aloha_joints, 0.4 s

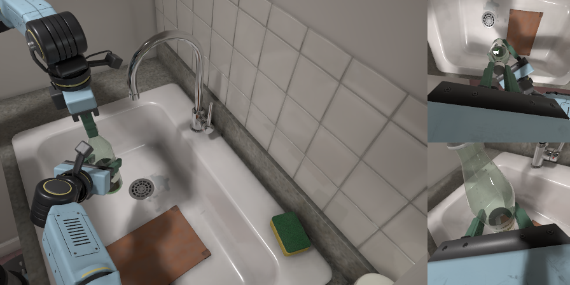R joints 85 38 -105 132 -163 47 -105, 409 9 100, 56 64 -52, 76 -65 1, 58. L joints 105 15 -85 94 -75 97 -104, 404 8 228, 0 -1 -100, -8 -100 1, 23. Torso joints 326. Camera 365 -490 709, 39 52 -76, 84 -53 7
[1.832, 0.268, -1.478, 1.642, -1.305, 1.696, -1.816, 0.21, 1.491, 0.669, -1.841, 2.297, -2.841, 0.825, -1.836, 0.53, 0.326]

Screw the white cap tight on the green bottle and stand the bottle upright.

[1.828, 0.265, -1.478, 1.643, -1.307, 1.705, -1.864, 0.00, 1.499, 0.674, -1.844, 2.298, -2.834, 0.810, -1.847, 0.48, 0.326]
